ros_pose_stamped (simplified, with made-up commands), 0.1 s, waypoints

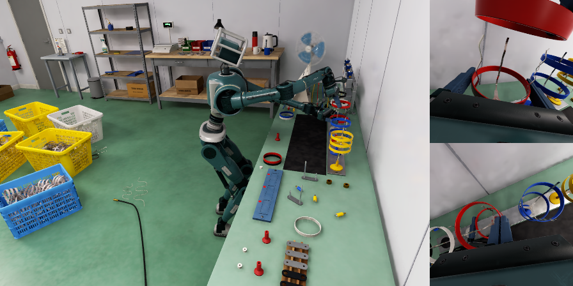R 686 -150 261, 44 -21 -87, -43 -90 0, 1. L 718 -109 154, 76 -64 -9, -65 -76 1, 106. Base. Camera 113 -1751 887, -9 88 -47, 100 7 -6
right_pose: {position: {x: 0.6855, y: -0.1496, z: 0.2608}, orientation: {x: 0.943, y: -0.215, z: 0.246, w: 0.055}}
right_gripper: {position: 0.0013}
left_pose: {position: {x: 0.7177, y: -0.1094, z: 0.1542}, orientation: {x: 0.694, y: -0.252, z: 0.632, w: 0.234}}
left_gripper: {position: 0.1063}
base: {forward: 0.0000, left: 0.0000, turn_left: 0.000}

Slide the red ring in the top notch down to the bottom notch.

right_pose: {position: {x: 0.6855, y: -0.1496, z: 0.2599}, orientation: {x: 0.944, y: -0.209, z: 0.248, w: 0.059}}
right_gripper: {position: 0.0004}
left_pose: {position: {x: 0.7173, y: -0.1097, z: 0.1542}, orientation: {x: 0.696, y: -0.245, z: 0.632, w: 0.236}}
left_gripper: {position: 0.0984}
base: {forward: 0.0000, left: -0.0002, turn_left: 0.000}
